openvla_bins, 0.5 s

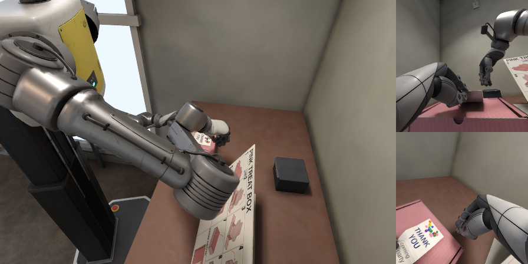R 76 32 935, -1 57 82, 97 -18 14, 0, tips 18 44 134, 25 57 135, 7 56 135, -11 57 131. L -36 -8 1021, 79 61 -5, -57 76 31, 0, tips 18 -46 133, 25 -56 135, 7 -56 135, -11 -50 130. Base. Camera 1551, -1 -76 -65

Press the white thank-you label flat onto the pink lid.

99 111 173 129 125 81 29 128 123 128 128 133 128 128 133 128 128 132 128 128 128 128 128 128 128 0 128 127 128 128 129 128 128 128 128 128 129 128 128 128 128
